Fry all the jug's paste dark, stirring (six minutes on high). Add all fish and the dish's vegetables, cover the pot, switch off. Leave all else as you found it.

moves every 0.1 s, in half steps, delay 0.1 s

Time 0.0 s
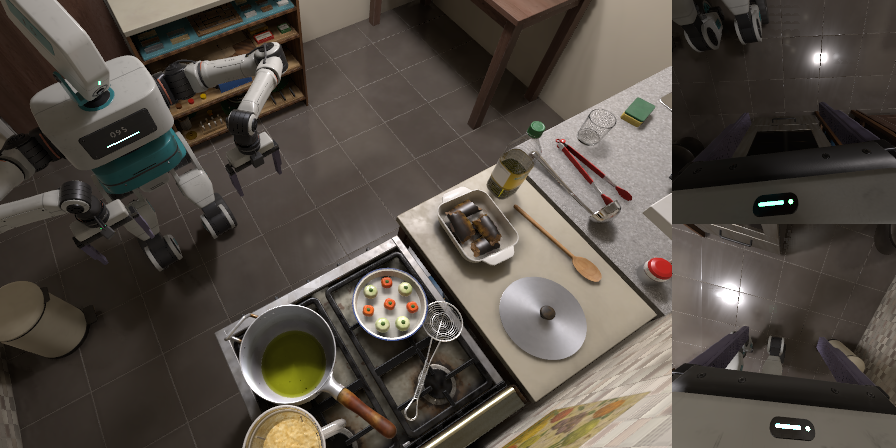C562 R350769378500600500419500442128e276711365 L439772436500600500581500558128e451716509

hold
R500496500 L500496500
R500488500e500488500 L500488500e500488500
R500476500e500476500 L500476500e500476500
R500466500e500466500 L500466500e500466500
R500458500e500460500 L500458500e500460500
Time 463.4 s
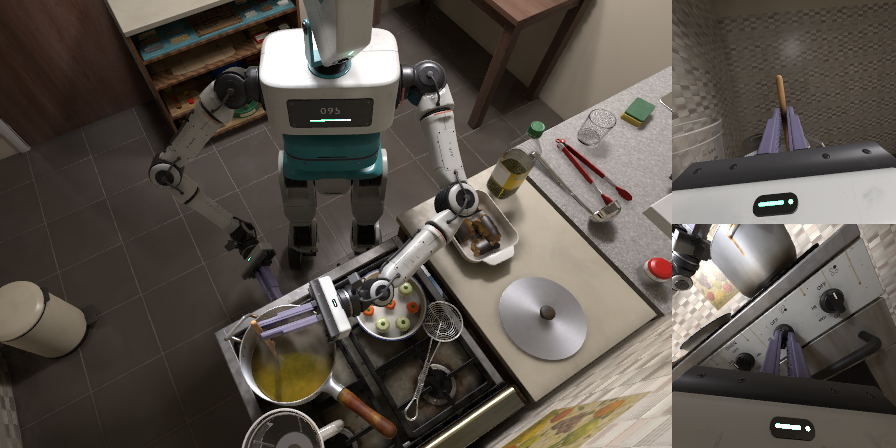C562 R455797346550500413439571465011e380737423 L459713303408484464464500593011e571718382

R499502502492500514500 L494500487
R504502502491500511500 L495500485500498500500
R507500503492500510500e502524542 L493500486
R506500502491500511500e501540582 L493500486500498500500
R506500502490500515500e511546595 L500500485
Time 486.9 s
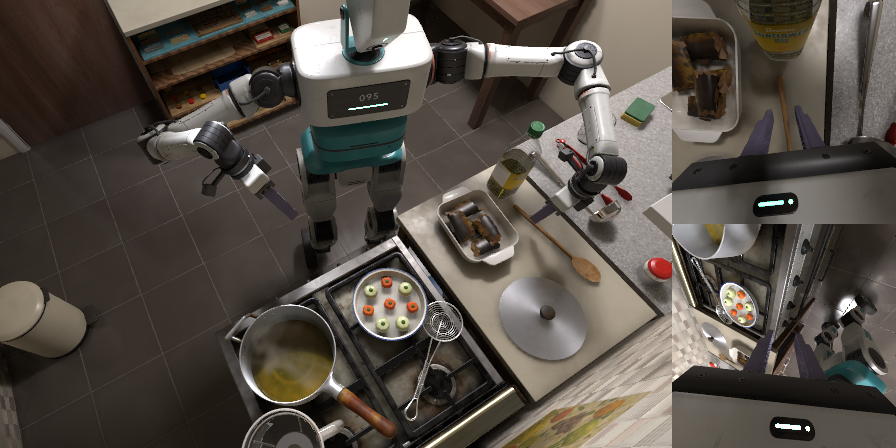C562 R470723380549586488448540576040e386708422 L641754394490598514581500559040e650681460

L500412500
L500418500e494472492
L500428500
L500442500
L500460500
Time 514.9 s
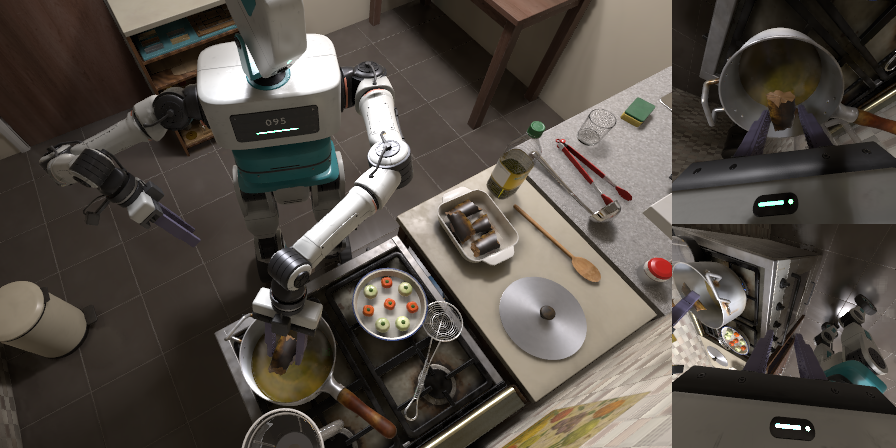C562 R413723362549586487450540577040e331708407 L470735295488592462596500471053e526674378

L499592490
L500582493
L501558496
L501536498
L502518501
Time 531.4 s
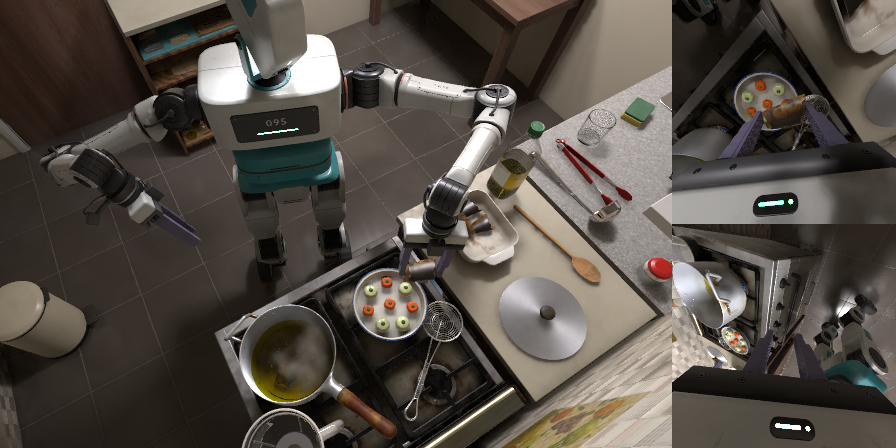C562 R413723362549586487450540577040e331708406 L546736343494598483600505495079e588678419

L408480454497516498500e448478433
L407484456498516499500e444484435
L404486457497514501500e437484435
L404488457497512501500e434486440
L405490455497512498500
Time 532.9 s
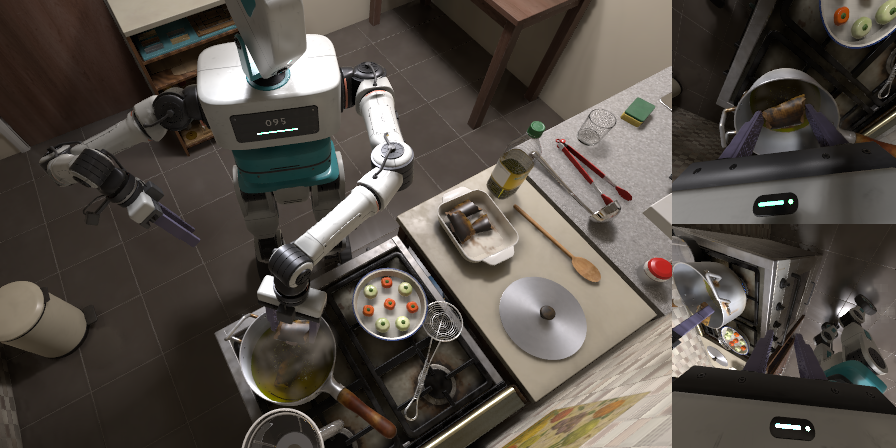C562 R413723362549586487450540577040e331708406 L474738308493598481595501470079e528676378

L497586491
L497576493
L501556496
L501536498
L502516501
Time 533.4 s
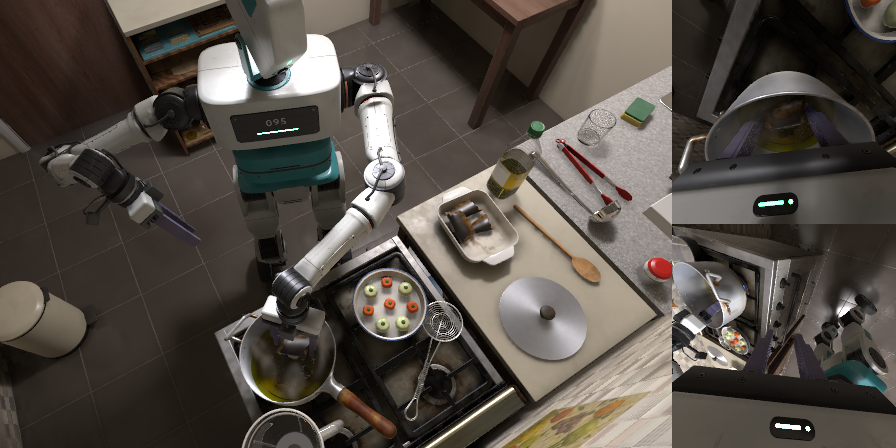C562 R413723362549586487450540577040e331708406 L473760306494598481595500469079e525687376

hold
hold
hold
hold
hold
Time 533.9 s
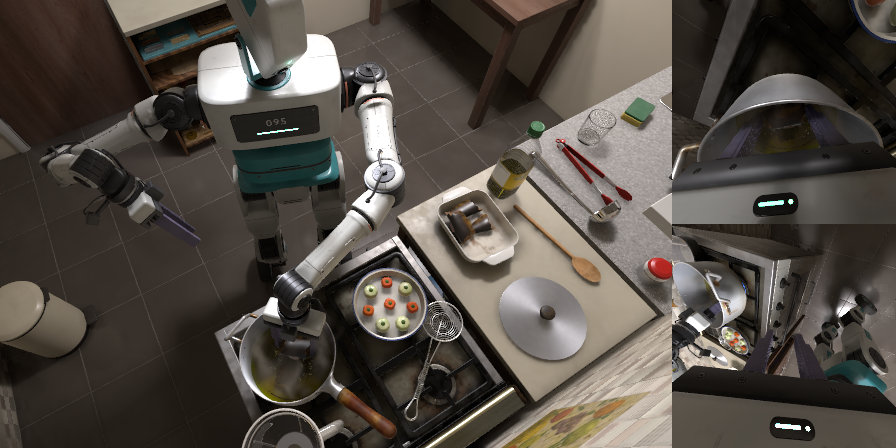C562 R413723362549586487450540577040e331708406 L473762306494598481595500470079e525688376

hold
hold
hold
hold
hold
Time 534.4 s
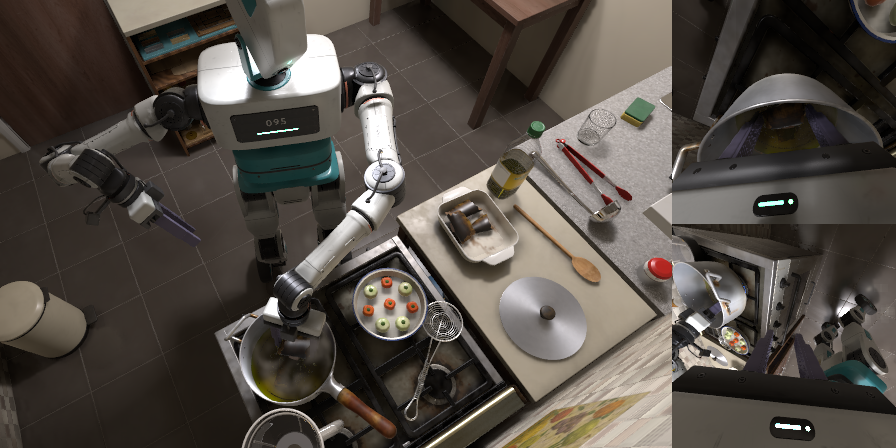C562 R413723362549586487450540577040e331708406 L473762306494598481595500470079e525688376

hold
hold
hold
hold
hold
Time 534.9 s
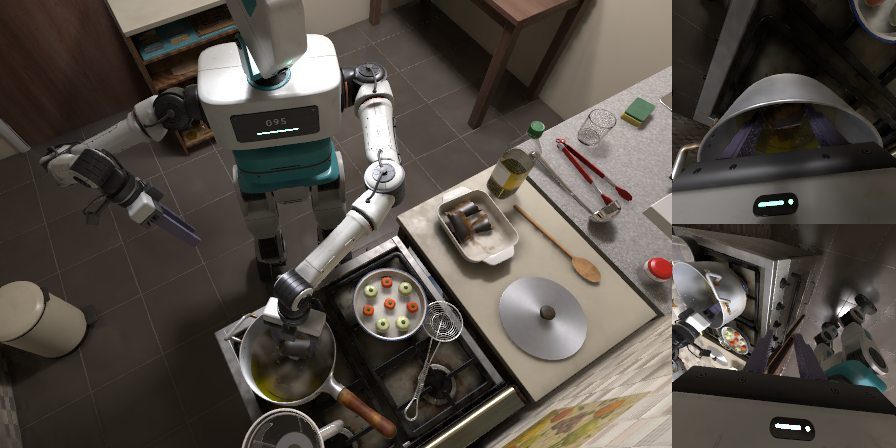C562 R413723362549586487450540577040e331708406 L473762306494598481595500470079e525688376

hold
hold
hold
hold
hold
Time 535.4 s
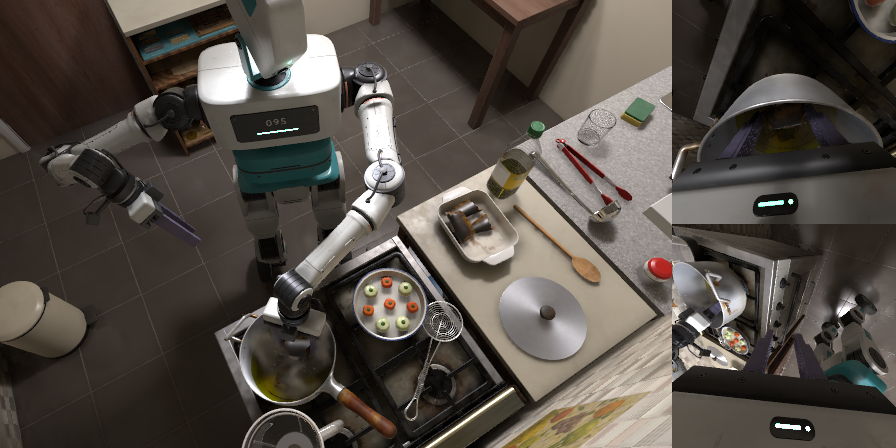C562 R413723362549586487450540577040e331708406 L473762306494598481595500470079e525688376

hold
hold
hold
hold
hold
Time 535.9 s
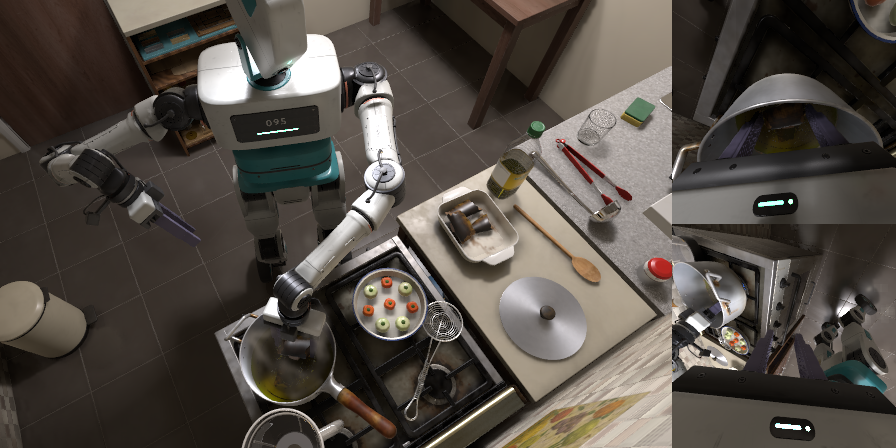C562 R413723362549586487450540577040e331708406 L473762306494598481595500470079e525688376

hold
hold
hold
hold
hold
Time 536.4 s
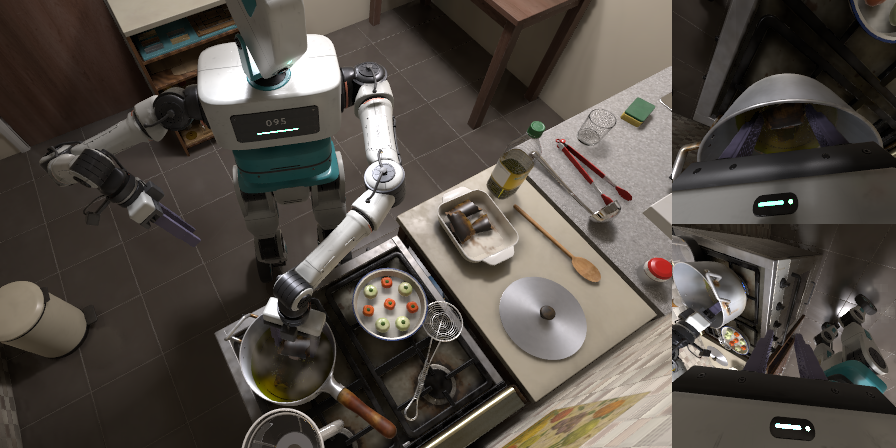C562 R413723362549586487450540577040e331708406 L473762306494598481595500470079e525688376

hold
hold
hold
hold
hold
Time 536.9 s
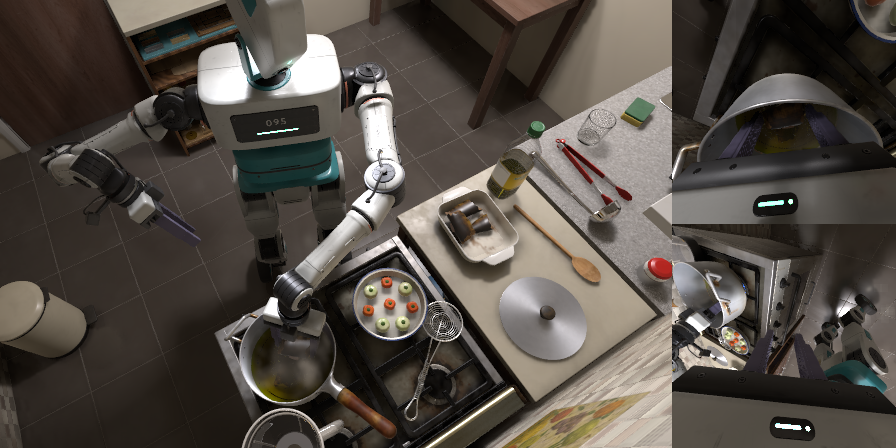C562 R413723362549586487450540577040e331708406 L473762306494598481595500470079e525688376

hold
L500500500500500500515
hold
hold
hold
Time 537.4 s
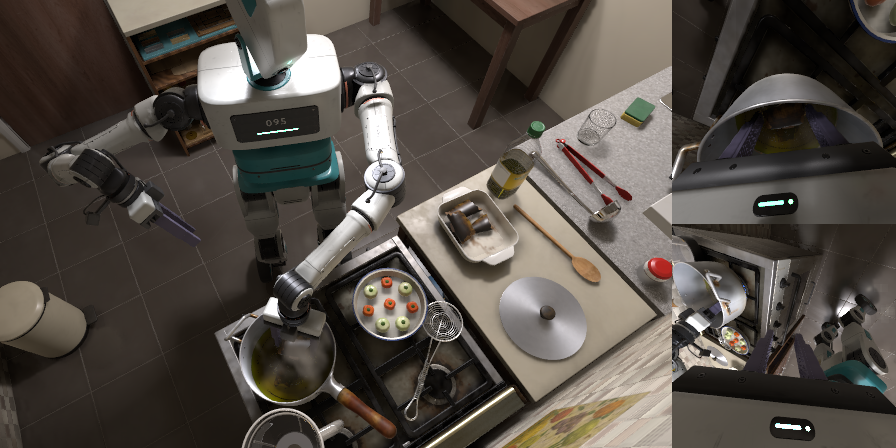C562 R413723362549586487450540577040e331708406 L473762306494598481595500470079e525688376

L500498500
L499480502
L502452504
L503424507
L503404509e509444508
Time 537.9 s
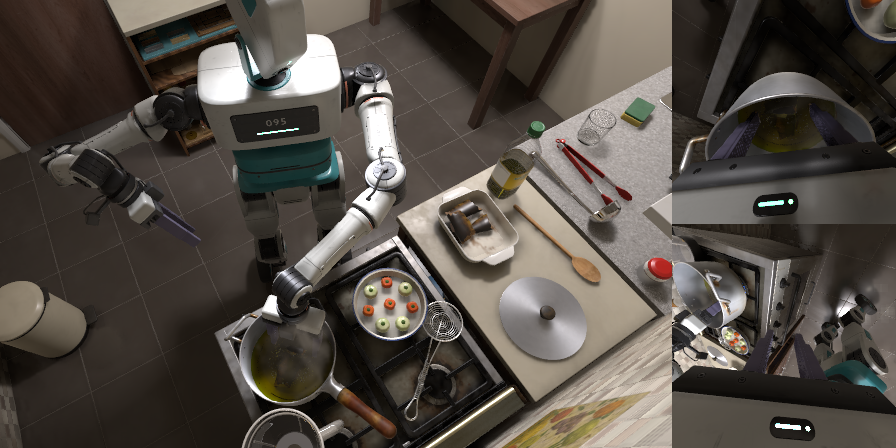C562 R413723362549586487450540577040e331708406 L473759306494598481595500469094e526685376

L506398513500498500500e510438511
L511402517501496498500
L529430526502486497500
L552464541503474492514
L565486550502468489500
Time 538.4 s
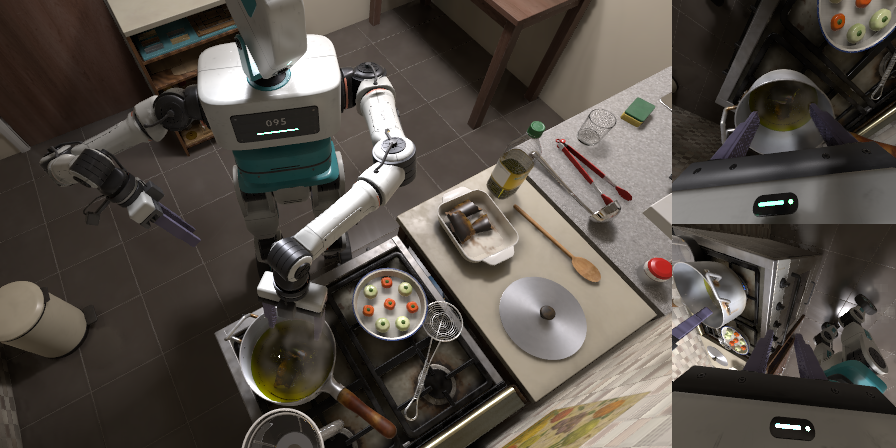C562 R413723362549586487450540577040e331708406 L476732311496598480597499474094e530671379

L569492552502466489500
L567496551503464488500
L567498551503464488500
L567500548500464488500
L567500548500464488500
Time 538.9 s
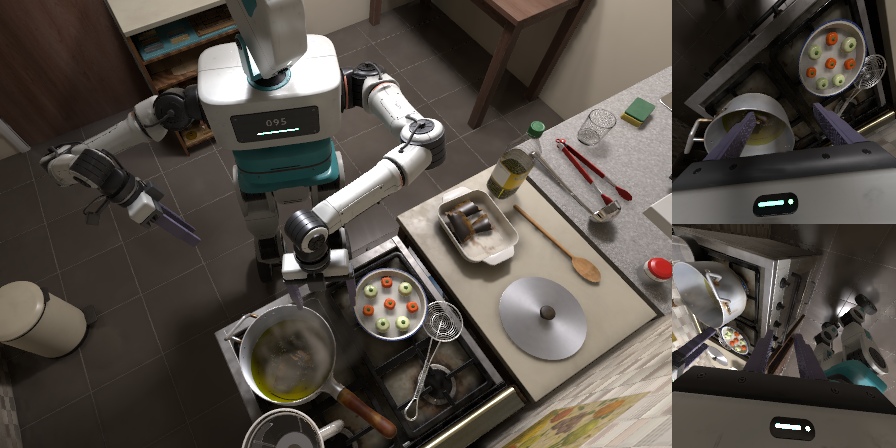C562 R413723362549586487450540577040e331708406 L495730324512598483599489507108e544665385

L565502547502464489500
L563504546502464489500
L563504546502464489500
L563506546502464489500
L563508546499464490500e529490521
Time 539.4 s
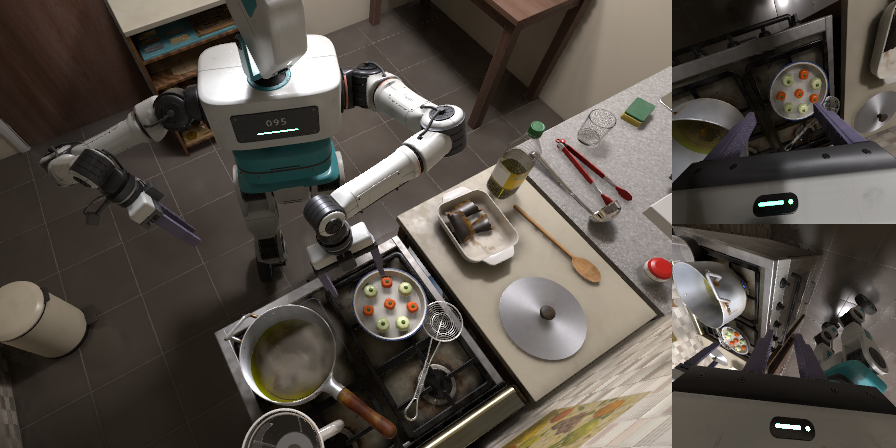C562 R413723362549586487450540577040e331708406 L512730337527596489589479540108e554662390

L563508546499464490500
L563508546501464491500
L563510546501462491500
L563512543500462493500
L564512544499464494500
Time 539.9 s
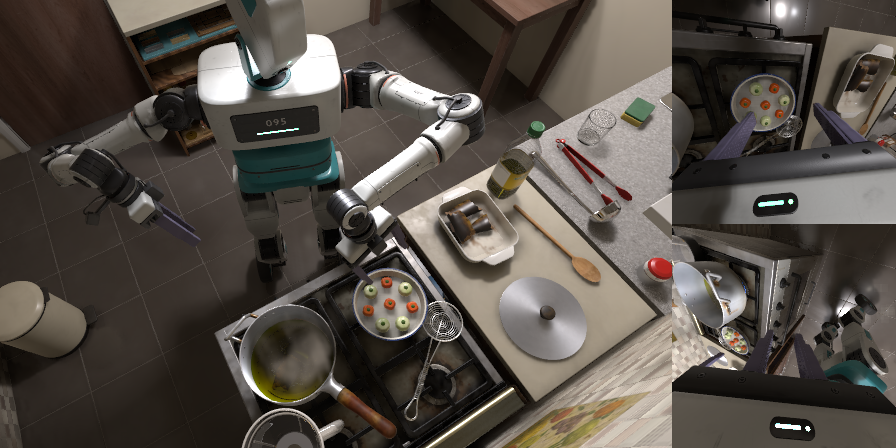C562 R413723362549586487450540577040e331708406 L530733350537593500568473568108e563661397

L564514544499464494500
L564514544501462496500
L564516544499462497500e542508539
L566516545498464499500e543508544
L566518545498464499500
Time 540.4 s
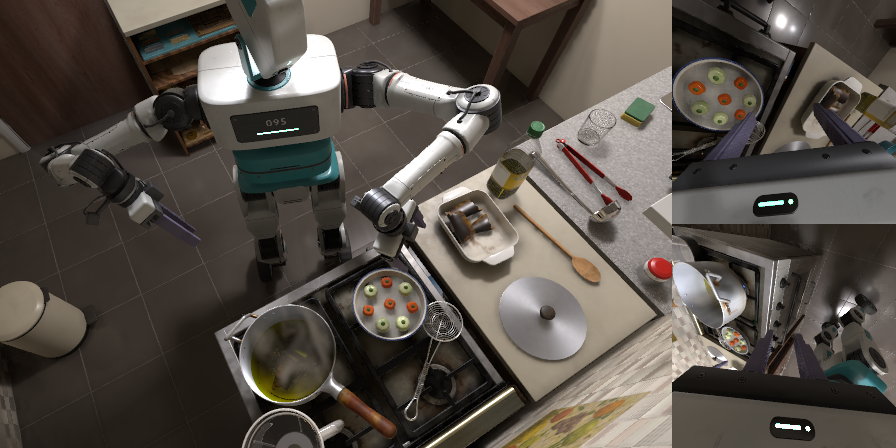C562 R413723362549586487450540577040e331708406 L548737362538591513538472588108e575663406

L569520545497462501500
L570520543499462502500
L570520543498464503500
L570520543497464505500
L570520543496464507500
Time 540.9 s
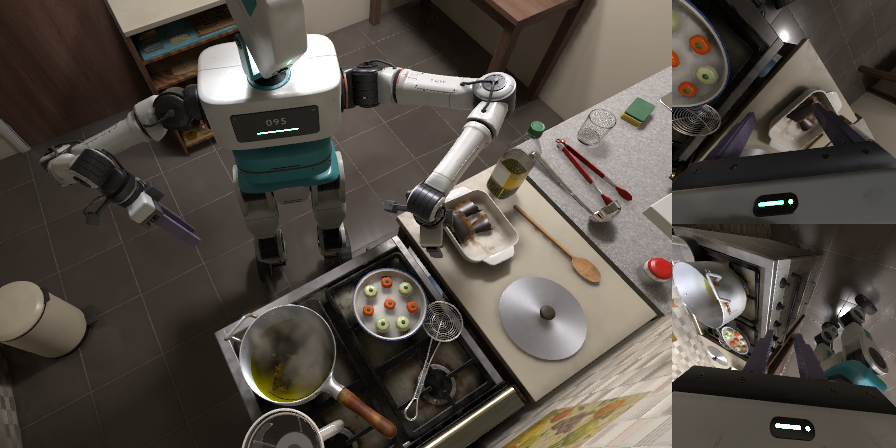C562 R413723362549586487450540577040e331708407 L567742375530593523506474596108e587670421

L565520540496468507500
L556518534496474507500
L543512526497480505500
L530508517498486503500
L516504508499492502500
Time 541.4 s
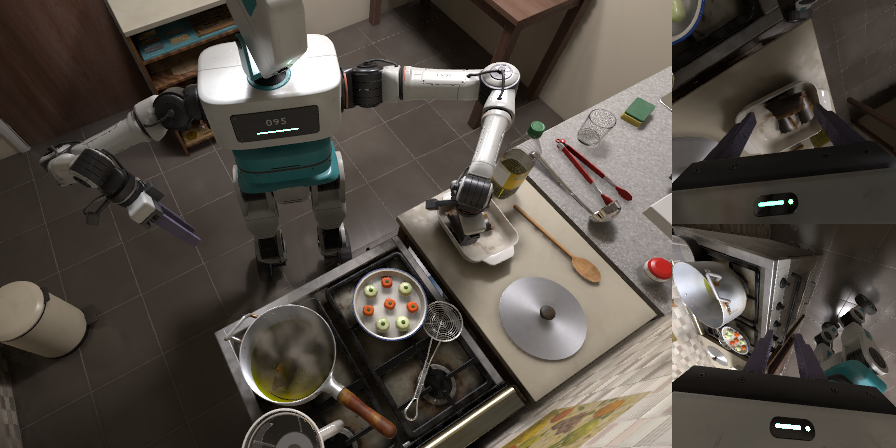C562 R413723362549586487450540577040e331708407 L582747384517595526482477596108e595678439

hold
L500500500
hold
hold
hold
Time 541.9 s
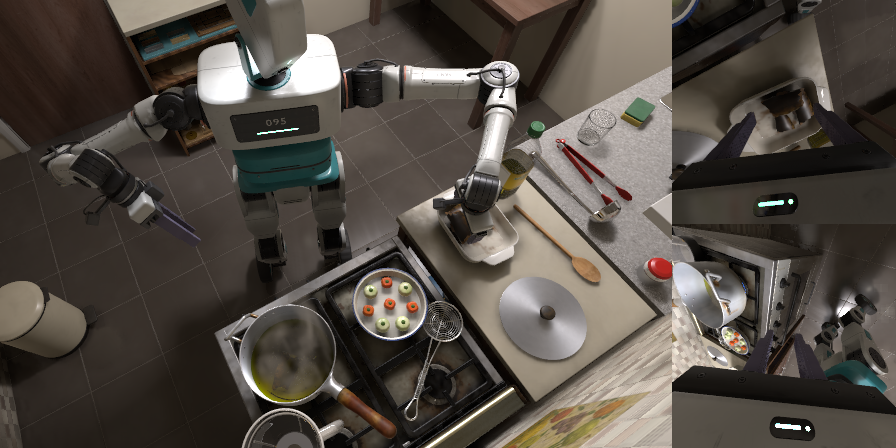C562 R413723362549586487450540577040e331708407 L585748386515595526477478595108e595679441

hold
hold
hold
hold
hold
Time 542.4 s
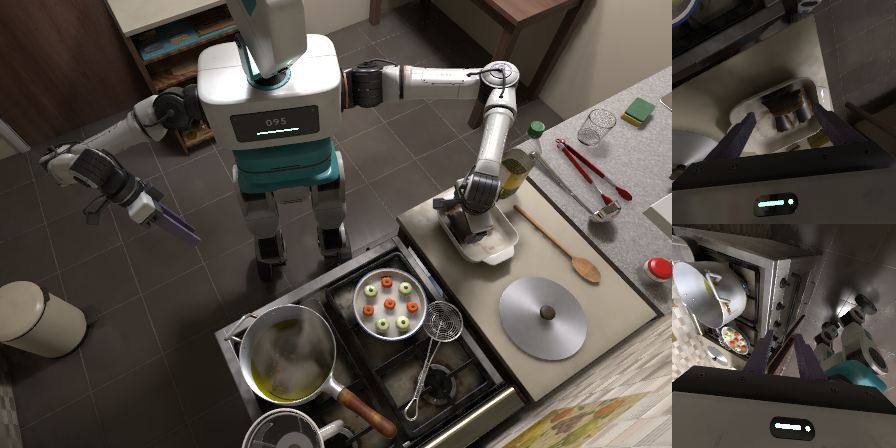C562 R413723362549586487450540577040e331708407 L585748386515595526477478595108e595679441

L502512504500498500500
L505528508
L507546512e502506508
L507554514
L508546513
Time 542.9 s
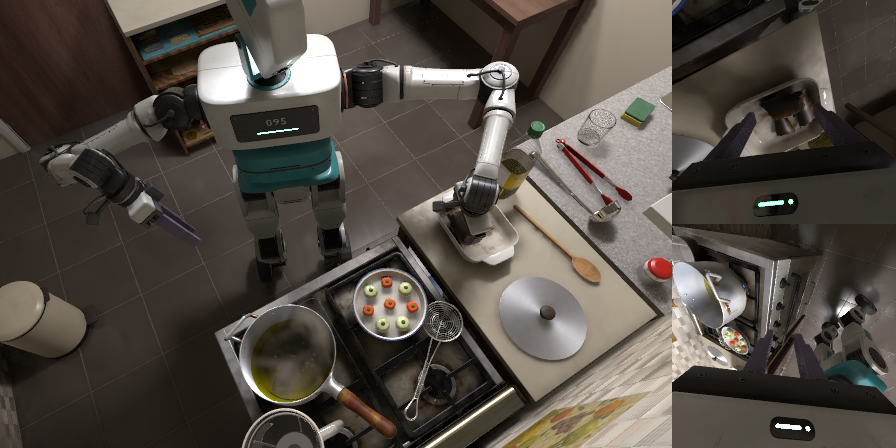C562 R413723362549586487450540577040e331708407 L586752387515595526476478595108e596681442

L505536510
L503526507
L504518505
L502510504
hold
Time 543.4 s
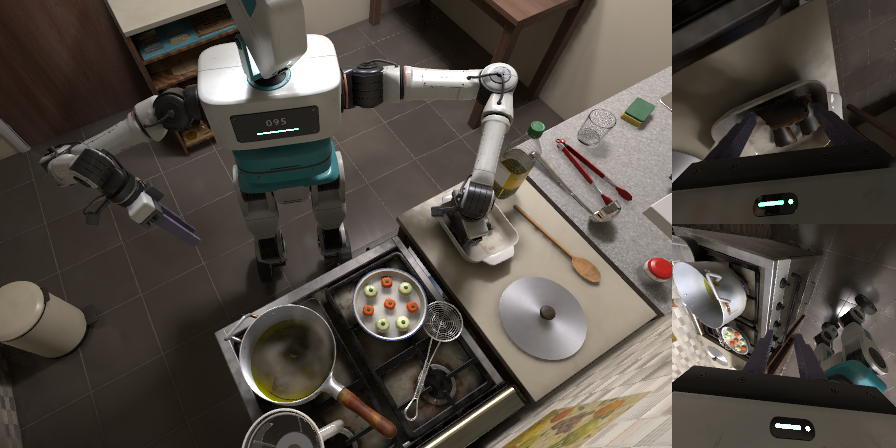C562 R413723362549586487450540577040e331708406 L587763390515595526476478595108e596683443

hold
L499502502502498501497
hold
L502502501503500499500
L502502501503500499496
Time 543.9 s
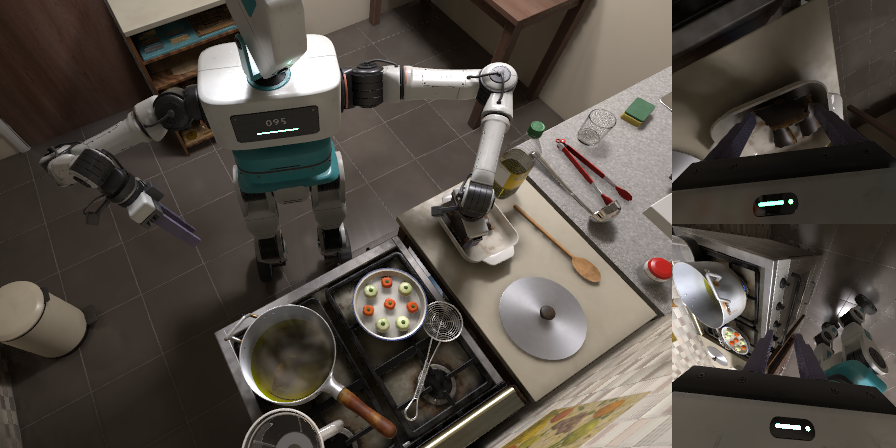C562 R413723362549586487450540577040e331708406 L587763390515596525476479595108e596683444

L501502503500500500497
L501502503
L501502503502500501497
L500500500503500499500
L500500500503500499497
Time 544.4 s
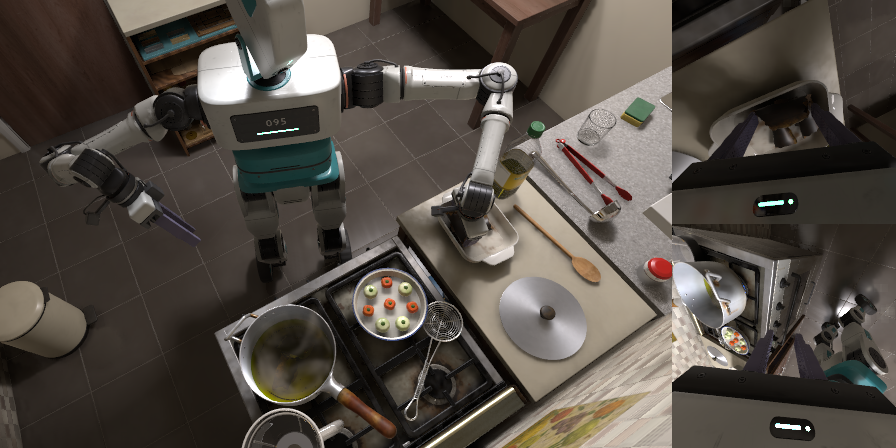C562 R413723363549586487450540577040e331708406 L587763390515596525476479595099e596684444

hold
L500502500500500500497
hold
hold
L501500503500500500497
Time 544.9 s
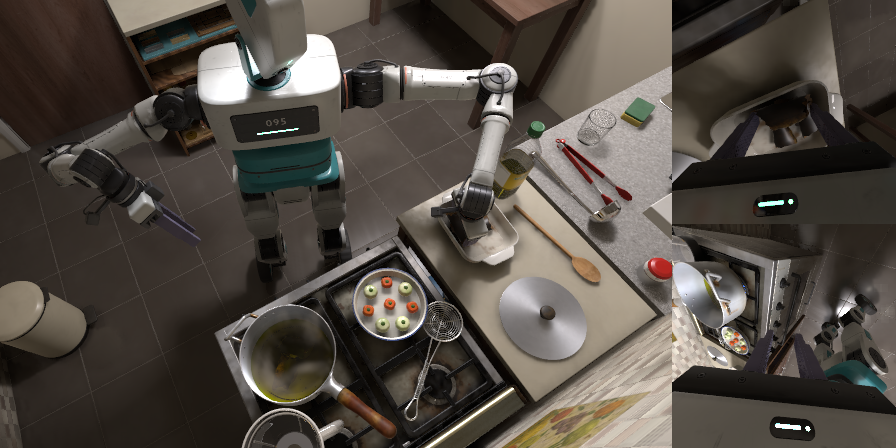C562 R413723362549586487450540577040e331708406 L587763390515595526476478595095e596683443

hold
hold
hold
L500500500500500500497
L500500500500500500496
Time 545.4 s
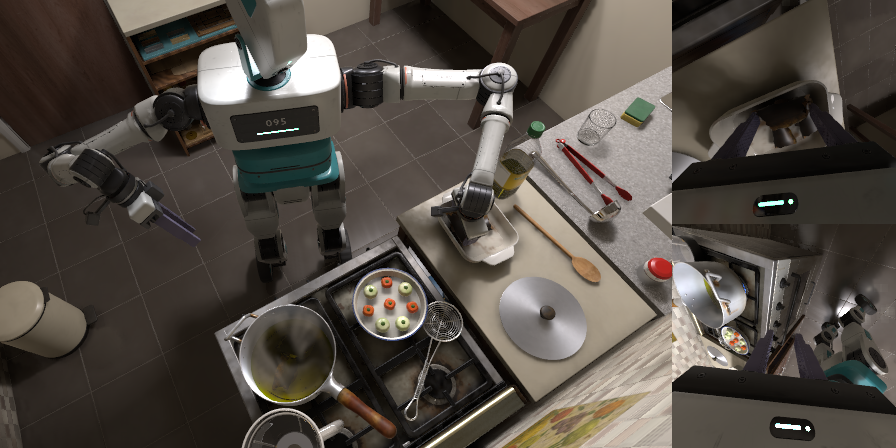C562 R413723362549586487450540577040e331708406 L587763390515595526476478595093e596683444

L500500500500500500508
hold
L500500500500500500508
hold
hold
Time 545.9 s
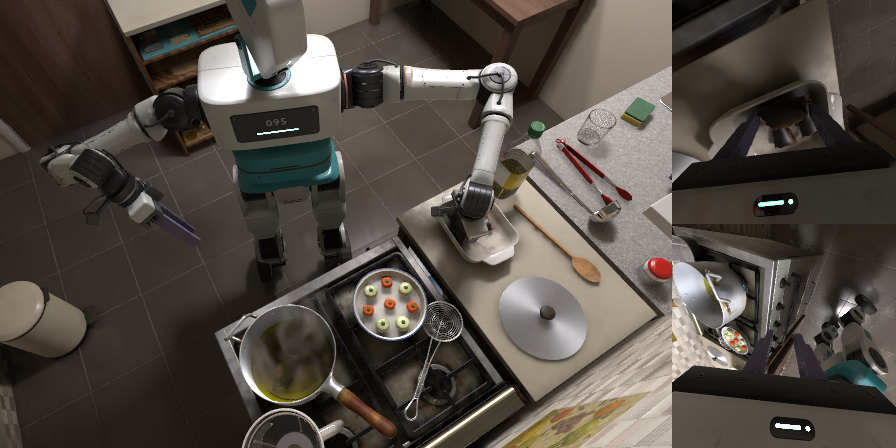C562 R413723362549586487450540577040e331708406 L587763390515595526476478595091e596683444

hold
hold
hold
L497492498
L496478495
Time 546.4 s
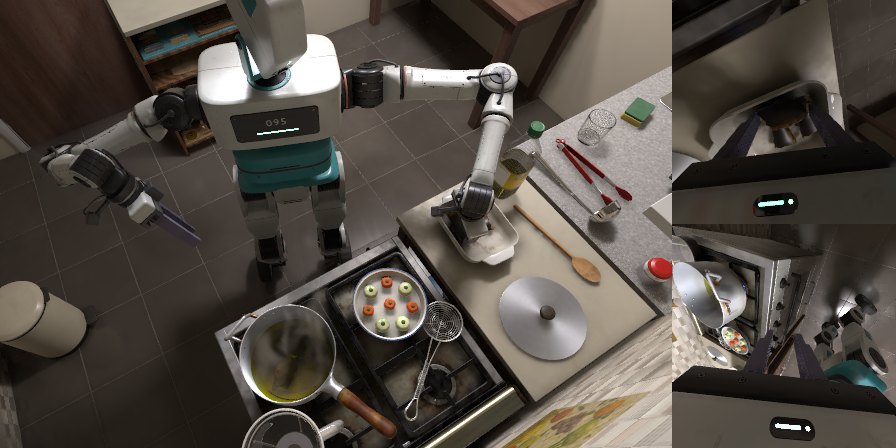C562 R413723362549586487450540577040e331708406 L587763390515595526476478595091e596683444

L496452495
L495432497
L483432489500498500500
L466442478497494501500
L442460460494490501500
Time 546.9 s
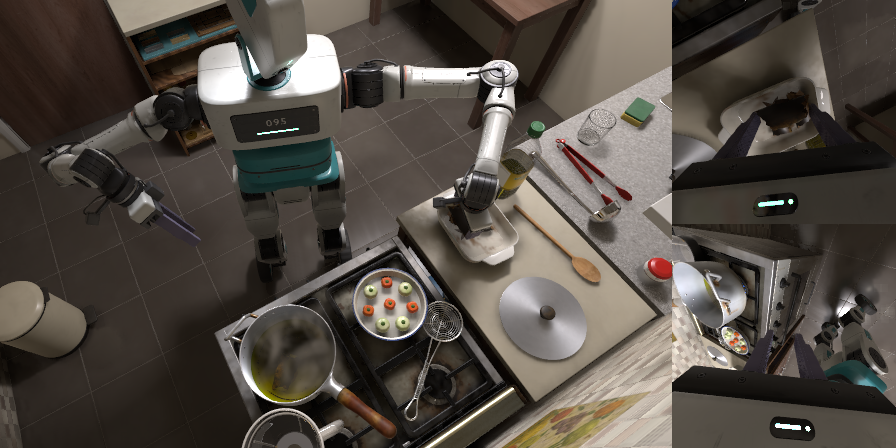C562 R413723362549586487450540577040e331708406 L586752389515596526476478595091e596681443

L423474445492488505500
L414482437490486505500
L413482436488484504500
L414480437488484504500e472468441
L414480437488482507500e469470444
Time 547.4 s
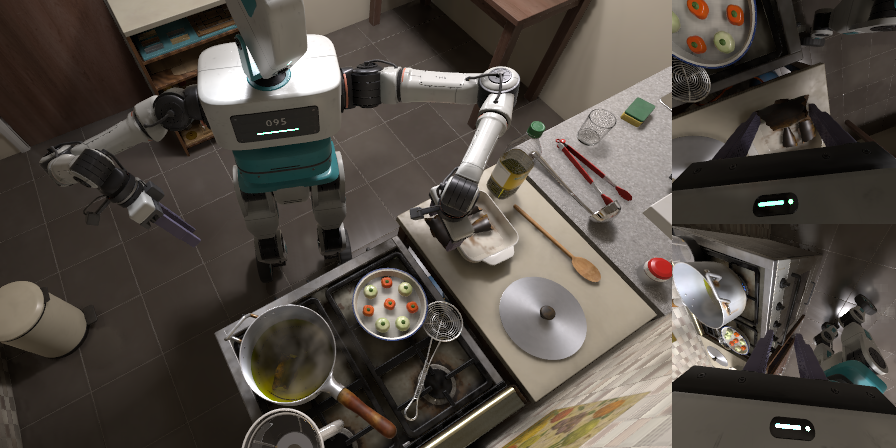C562 R413723362549586487450540577040e331708406 L567743376510597520466484593091e591674429

L414480437488480507500e467474445
L415480436487480506500e464476448
L417478434487480506500
L417478434487480506500
L417480434486478507500
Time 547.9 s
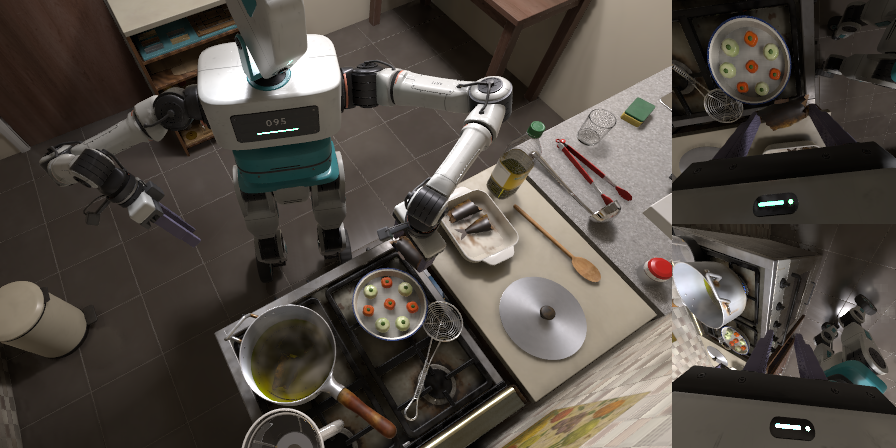C562 R413723362549586487450540577040e331708406 L542736356502599510448493585091e581666413

L417480434484476506500
L418480432484476506500
L418482432486476507500
L418484432486476507500e443484458
L419486430486476507500e440484461
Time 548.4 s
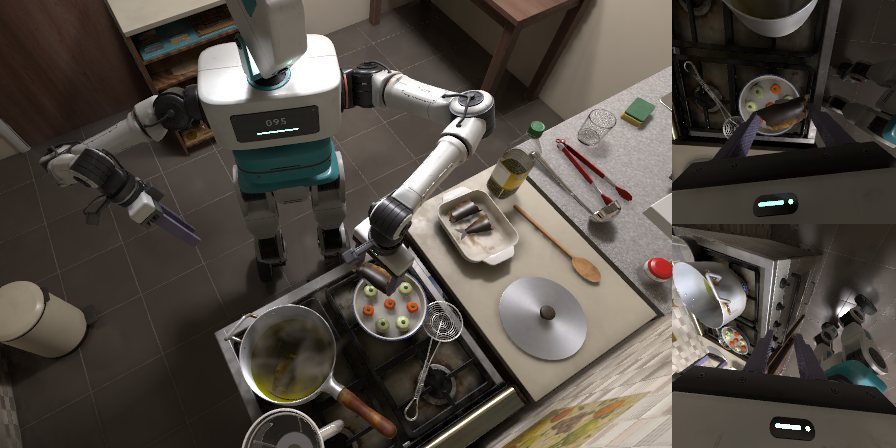C562 R413723362549586487450540577040e331708406 L519731338496600497431499572091e568663399

L419488430486476507500
L419490430487476506500
L420494429487476506500
L420498429487476508500
L420502429487476508500
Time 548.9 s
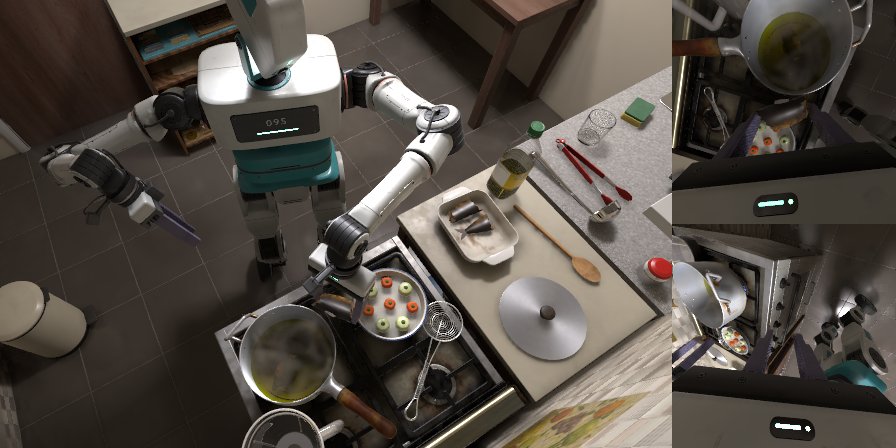C562 R413723362549586487450540577040e331708406 L496728319492598484416502554091e549661388

L420506429488476507500
L420510429490478505500
L425518432490480505500
L444538447492484505500
L466560464494490501500
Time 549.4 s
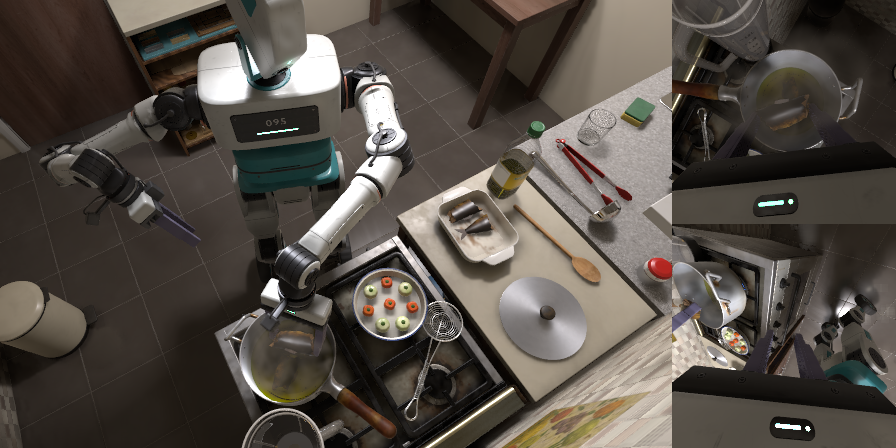C562 R413723362549586487450540577040e331708406 L474731300491596473406500534091e523668379

L486580477497496501500
L496588483
L500586488
L500576493
L498556496
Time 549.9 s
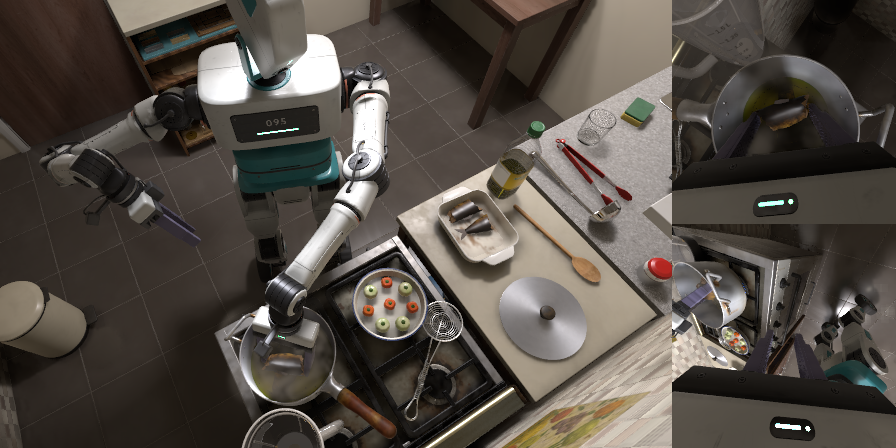C562 R413723362549586487450540577040e331708406 L469752293491595471405500530091e514681377

L498534499
L502516501
hold
hold
hold
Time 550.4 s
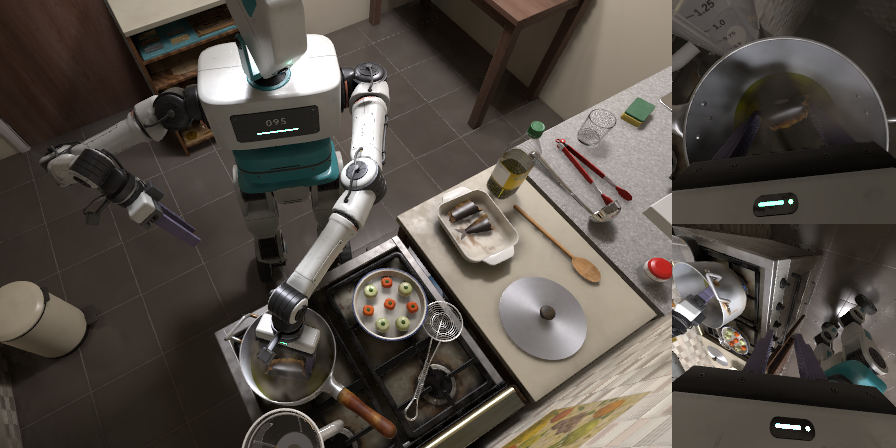C562 R413723362549586487450540577040e331708406 L469761293491595471405500530091e514686376

hold
hold
hold
hold
hold
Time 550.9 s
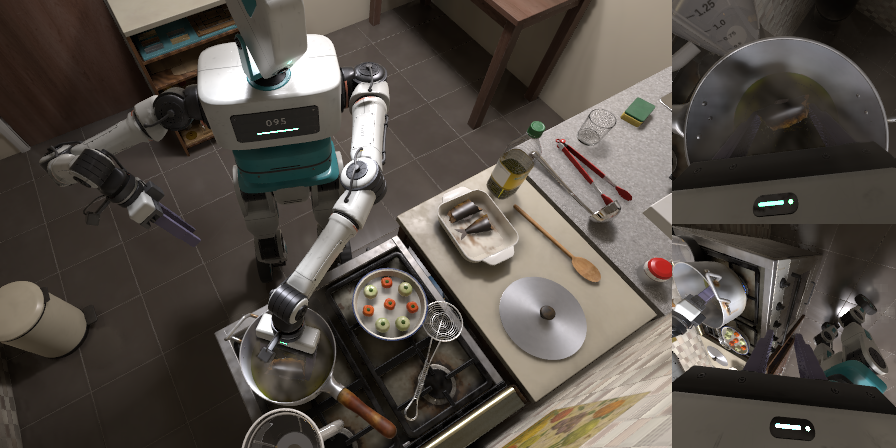C562 R413723362549586487450540577040e331708406 L469760293491595471405500530091e514686376

hold
hold
hold
hold
hold
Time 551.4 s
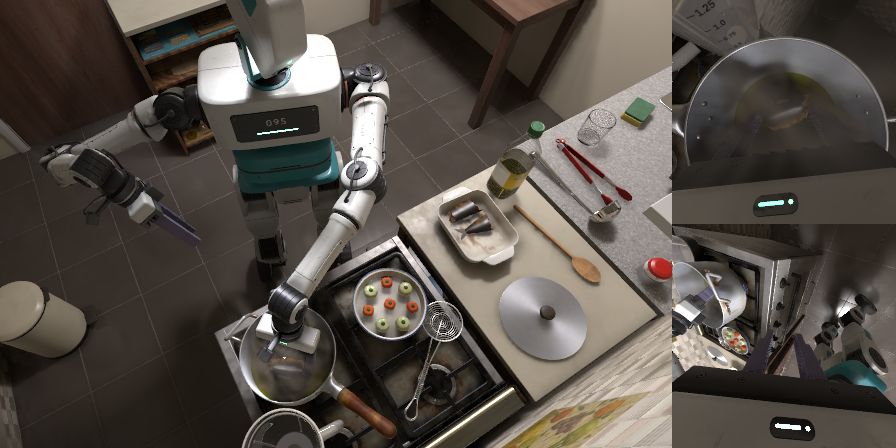C562 R413723362549586487450540577040e331708406 L469760293491595471405500530091e514686376

hold
hold
hold
hold
hold
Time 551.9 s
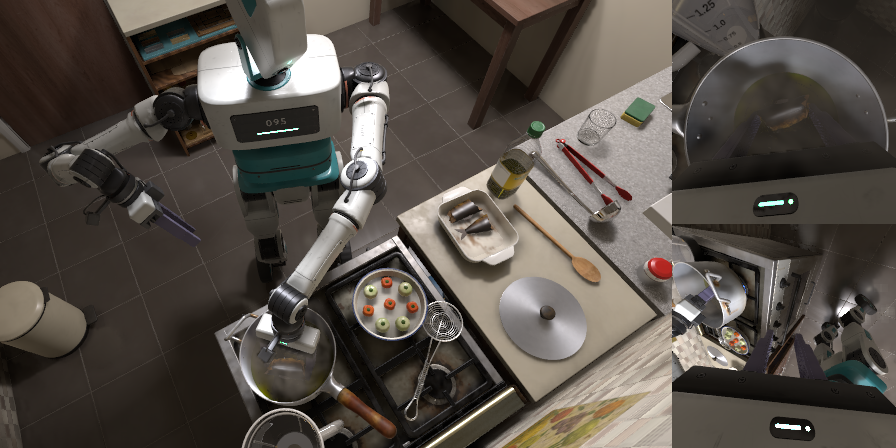C562 R413723362549586487450540577040e331708406 L469760293491595471405500530091e514686376

hold
hold
hold
L500500500500500500514
hold
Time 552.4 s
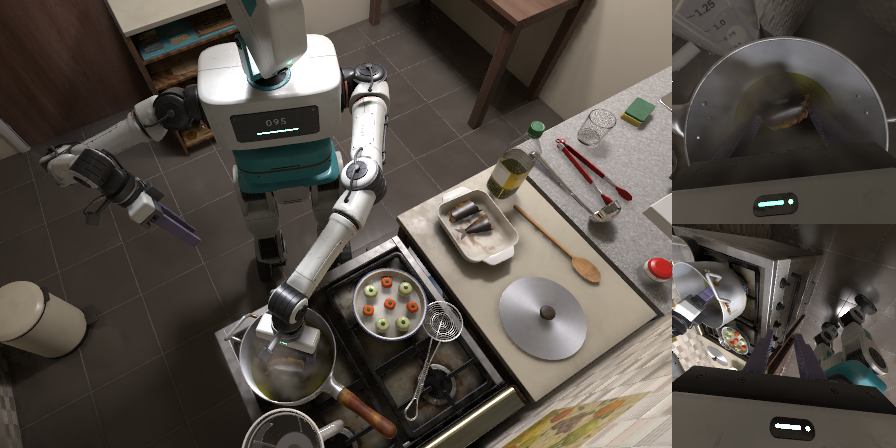C562 R413723362549586487450540577040e331708406 L469760293491595471405500530091e514686376

hold
hold
hold
hold
L500490500
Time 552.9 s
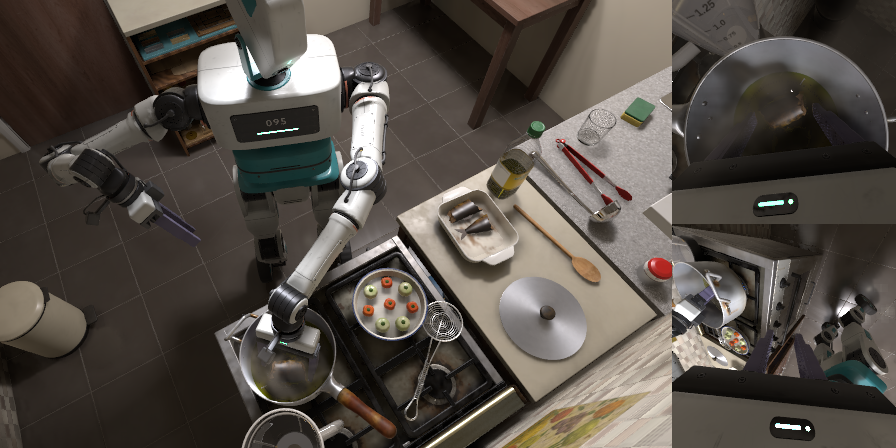C562 R413723362549586487450540577040e331708406 L469760293491595471405500530105e514686376

L501466503
L503438507
L503412509
L506398513
L513402516502502501500
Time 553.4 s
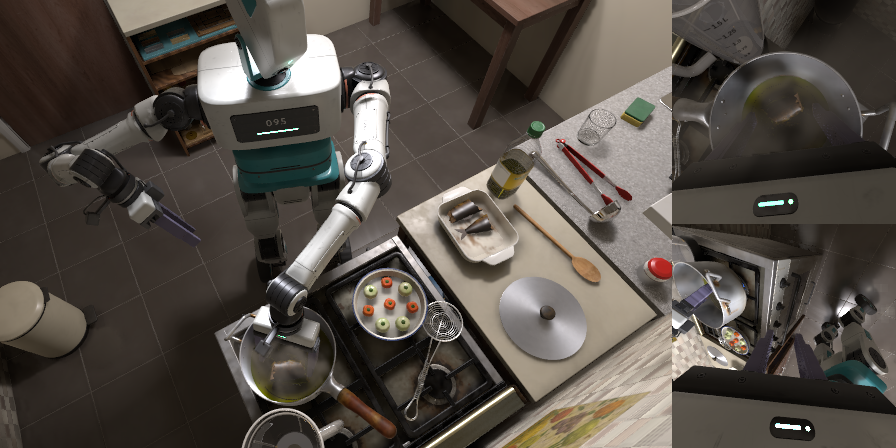C562 R413723362549586487450540577040e331708406 L469748294491595471405500530105e516679377

L529424526504506501500e536446514
L561460542508512498500e573456516
L584488557511516498497
L593502563512518500500
L594506564512516500500
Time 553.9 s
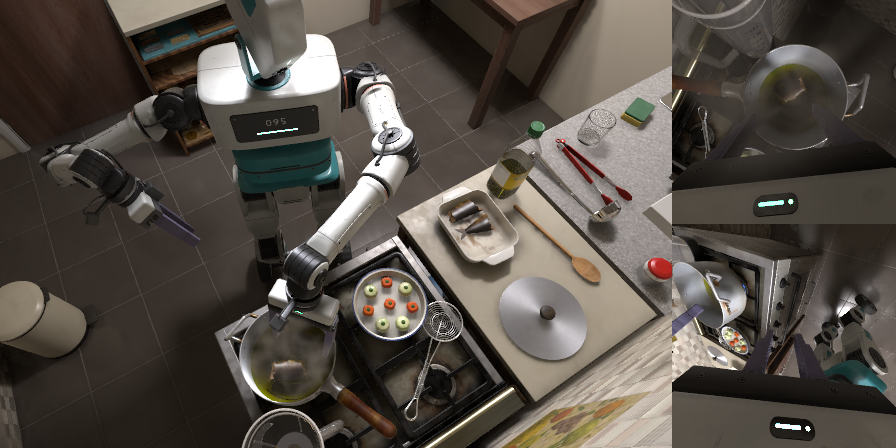C562 R413723362549586487450540577040e331708407 L481731303489596476407499537105e532666381

L593508563513516499497
L593510563511516498500
L593510563508514498497
L593510565508514498500
L593512565508514498497
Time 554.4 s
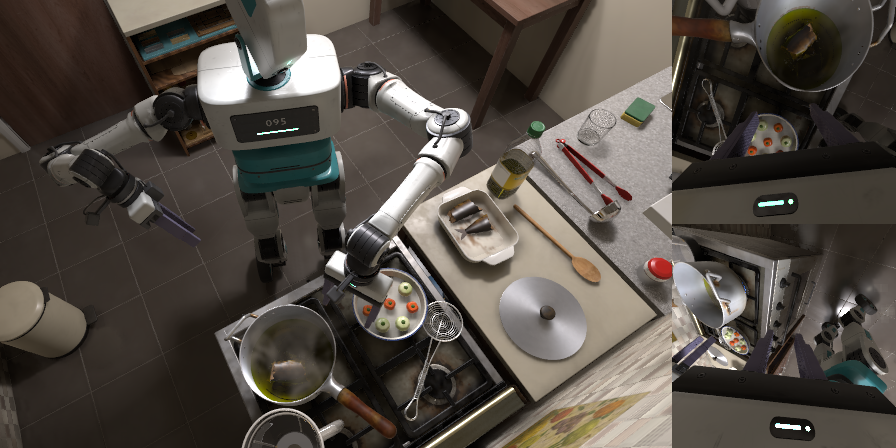C562 R413723362549586487450540577040e331708407 L504733319487598485413496550096e559665392

L592514564508512498500e567506555
L593514563508512498497e562506559
L590514563507514497500
L590516563507514497497
L590514563507512497500
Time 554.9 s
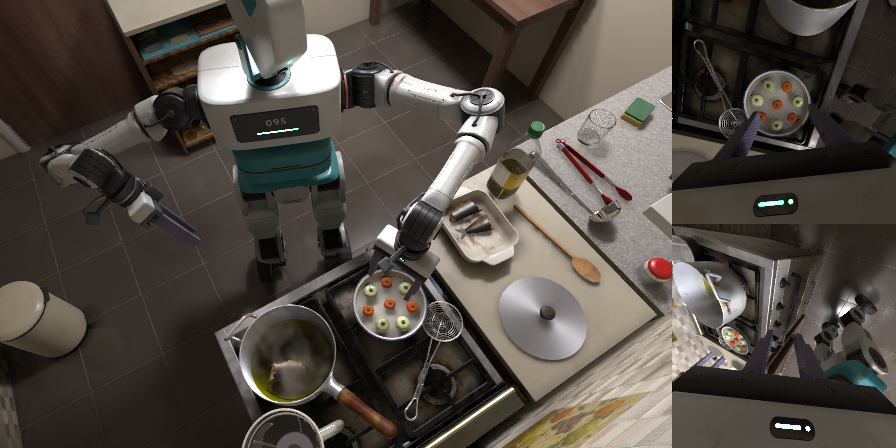C562 R413723362549586487450540577040e331708407 L530736337487599492420494560090e579668408

L592514564505512496497
L590516563505514496500
L590518563505514496497
L589518565502514497500e531524573
L589518565502514497497e526522574
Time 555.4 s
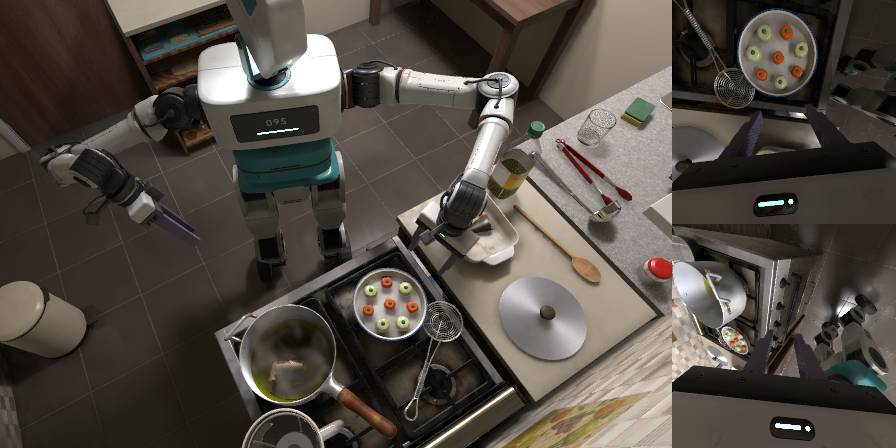C562 R413723362549586487450540577040e331708407 L557741356489599498429493570081e591675427

L589518565503514495500
L589518565502516494497
L589518565502518494500
L591518566502520494497
L587518561503520492500
